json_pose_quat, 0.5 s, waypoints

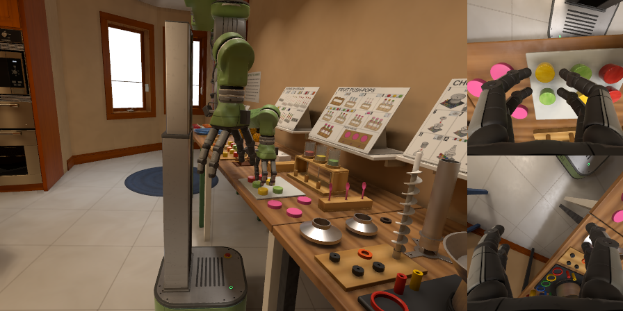R 67 -603 238, 0 0 -100, 71 70 0, 126, tips 18 -74 147, 18 74 147, -18 74 147, -18 -74 147. L 241 -231 69, 0 0 -100, -14 99 0, 43, tips 19 30 146, 18 -30 146, -18 -30 146, -18 30 146. Base. Camera 18 -1222 415, 9 97 -24, 100 -8 5
{"right": {"position": [0.067, -0.603, 0.238], "rotation": [0.001, 0.387, 0.922, 0.001], "gripper": 0.126, "thumb": [0.018, -0.074, 0.147], "index": [0.018, 0.074, 0.147], "middle": [-0.018, 0.074, 0.147], "ring": [-0.018, -0.074, 0.147]}, "left": {"position": [0.241, -0.231, 0.069], "rotation": [0.002, -0.071, 0.998, -0.001], "gripper": 0.043, "thumb": [0.019, 0.030, 0.146], "index": [0.018, -0.030, 0.146], "middle": [-0.018, -0.030, 0.146], "ring": [-0.018, 0.030, 0.146]}, "base": [0.000, 0.000, 0.000]}

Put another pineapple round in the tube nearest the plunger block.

{"right": {"position": [0.067, -0.603, 0.237]}, "left": {"position": [0.243, -0.230, 0.034], "rotation": [0.002, -0.070, 0.998, -0.001], "gripper": 0.039, "thumb": [0.019, 0.028, 0.146], "index": [0.018, -0.027, 0.146], "middle": [-0.018, -0.028, 0.146], "ring": [-0.018, 0.027, 0.146]}}
